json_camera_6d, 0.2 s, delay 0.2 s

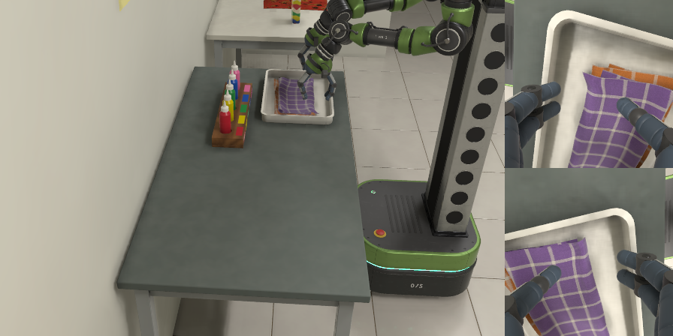R 235 -377 2202, 0 82 57, 98 12 -17, 59, tips 0 -39 146, 12 38 147, -12 38 147. L 219 -250 2022, 0 82 57, -100 4 -7, 60, tips 0 39 145, 12 -38 147, -12 -38 147. Base. Camera 1022, 0 -82 -57
{"right": {"position": [0.235, -0.377, 2.202], "rotation": [0.204, -0.557, 0.805, 0.979, 0.119, -0.167], "gripper": 0.059, "thumb": [0.000, -0.039, 0.146], "index": [0.012, 0.038, 0.147], "middle": [-0.012, 0.038, 0.147]}, "left": {"position": [0.219, -0.250, 2.022], "rotation": [0.078, 0.569, -0.819, -0.997, 0.041, -0.067], "gripper": 0.060, "thumb": [0.000, 0.039, 0.145], "index": [0.012, -0.038, 0.147], "middle": [-0.012, -0.038, 0.147]}, "base": [0.000, 0.000, 0.000]}

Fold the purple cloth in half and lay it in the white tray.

{"right": {"position": [0.252, -0.446, 2.150], "rotation": [0.214, -0.556, 0.803, 0.977, 0.125, -0.174], "gripper": 0.060, "thumb": [0.000, -0.039, 0.146], "index": [0.012, 0.039, 0.147], "middle": [-0.012, 0.039, 0.147]}, "left": {"position": [0.235, -0.310, 1.955], "rotation": [0.069, 0.569, -0.820, -0.998, 0.037, -0.059], "gripper": 0.060, "thumb": [0.000, 0.039, 0.145], "index": [0.012, -0.038, 0.146], "middle": [-0.012, -0.038, 0.146]}, "base": [0.000, 0.000, 0.000]}
